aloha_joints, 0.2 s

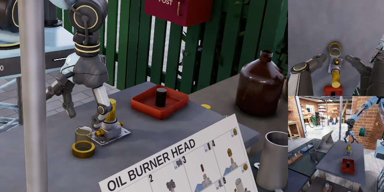R joints 51 36 72 131 -47 51 -148, 512 61 112, -4 -1 -100, -93 -36 4, 58, tips 0 -41 176, 30 123 158, 0 39 178, -30 124 158. Torso joints 487. Camera 1458 -408 688, -74 51 -44, 54 84 7
[0.893, 0.637, 1.265, 2.278, -0.818, 0.888, -2.587, 0.38, 0.000, -0.041, 0.176, 0.030, 0.123, 0.158, 0.000, 0.039, 0.178, -0.030, 0.124, 0.158, 0.487]

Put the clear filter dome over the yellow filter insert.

[0.884, 0.638, 1.254, 2.281, -0.826, 0.879, -2.573, 0.38, 0.000, -0.043, 0.176, 0.030, 0.125, 0.157, 0.000, 0.039, 0.178, -0.030, 0.125, 0.157, 0.487]
